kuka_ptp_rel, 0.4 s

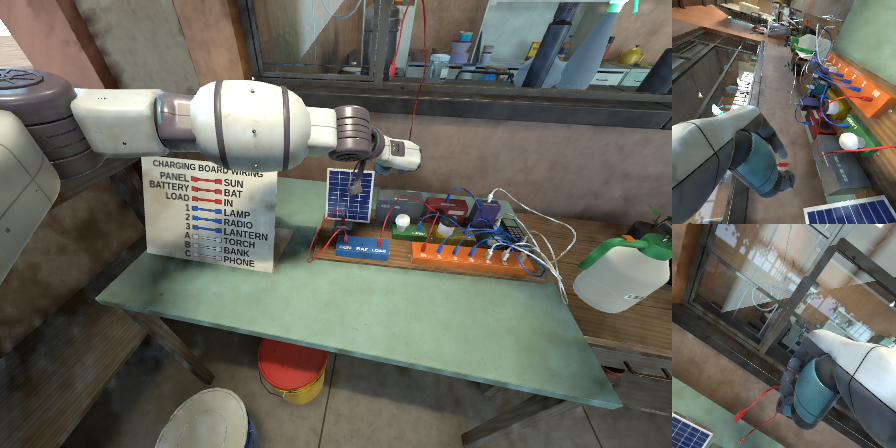R joints 141 28 -78 82 62 -82 52, 891 -59 604, 29 -1 -96, 96 1 29, 0, tips 24 48 134, 28 64 136, 9 56 80. L joints 127 33 -102 103 44 -33 5, 848 -63 253, 72 2 -69, -15 98 -13, 11, tips 21 -36 153, 23 -80 155, 9 -54 93. Torso joints 406. Base. Camera 230 12 585, 74 10 -66, 14 -99 0

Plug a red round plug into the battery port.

R: PTP_REL {A1 -0.03, A2 -0.08, A3 0.00, A4 -0.22, A5 -0.03, A6 0.08, A7 -0.13}
L: GRIP(11.1)
